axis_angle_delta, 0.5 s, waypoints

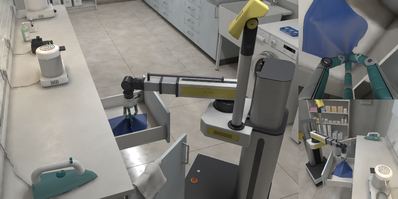R 621 167 774, 0 0 -100, -70 72 0, 7, tips 0 -10 147, 11 6 146, -11 6 147. Camera -251 1560 1963, 39 -74 -55, -90 -44 -3

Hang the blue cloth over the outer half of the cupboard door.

position: 0.0 0.0 7.4; gripper: 0.0; thumb: 0.0 0.9 -0.4; index: -0.9 -0.6 -0.5; middle: 1.0 -0.6 -0.5
